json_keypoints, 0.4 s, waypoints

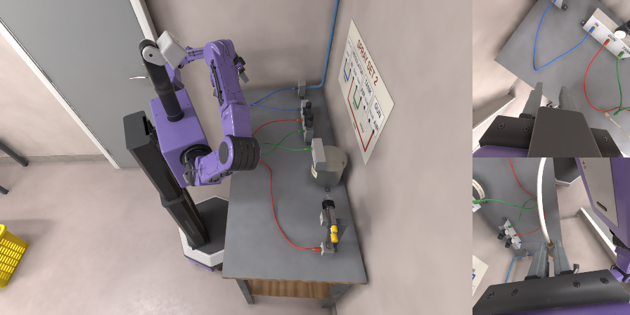R 275 -24 492, 15 32 -94, -91 41 0, 15. L 456 335 279, 38 2 -93, 4 -100 0, 34. Base. Camera 86 -809 1080, 13 62 -77, 93 -35 -12
{"right": {"points": [257.7, -62.7, 604.2, 291.0, -31.5, 491.9, 259.5, -17.3, 491.8]}, "left": {"points": [411.0, 332.6, 390.3, 457.6, 307.4, 279.3, 455.4, 361.6, 279.3]}, "base": [0.0, 0.0, 0.000]}

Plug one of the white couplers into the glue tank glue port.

{"right": {"points": [273.0, -150.3, 677.4, 309.6, -128.9, 564.6, 295.6, -114.6, 564.6]}, "left": {"points": [410.8, 334.6, 394.6, 456.2, 307.7, 283.4, 456.2, 361.9, 283.5]}}
